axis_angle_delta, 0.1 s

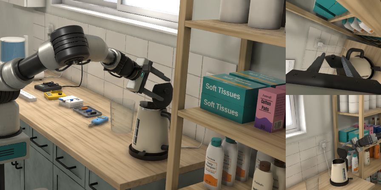R 647 -98 306, 87 4 -48, -47 -16 -87, 70. Camera -511 -1483 785, 58 76 -27, 80 -59 6

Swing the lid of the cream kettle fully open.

position: -3.9 -0.3 2.5
